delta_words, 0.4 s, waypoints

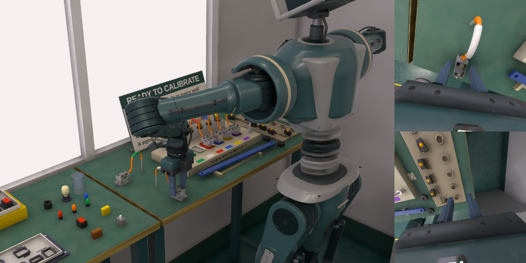R 371 723 1895, 0 100 1, 70 -1 71, 31. L -62 821 1350, 0 100 0, 58 1 82, 42. Base. Camera 849, 0 42 91, 100 0 0

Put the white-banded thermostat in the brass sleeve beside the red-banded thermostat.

R left 1 cw 1 L down 10 tipaway 0 B500500500
